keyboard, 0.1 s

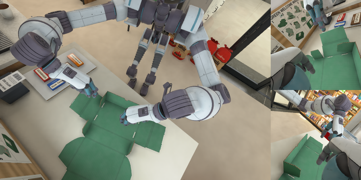R -143 559 297, 10 99 -4, 93 -11 -36, 39, tips 25 20 149, 22 103 153, 9 54 93. L 88 594 184, 0 100 -1, 99 0 12, 53, tips 21 -7 153, 21 -108 155, 9 -54 93. Base. Camera 740, 14 85 50, 99 -16 0

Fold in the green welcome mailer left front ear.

R> z41 thumb -1 -5 -1
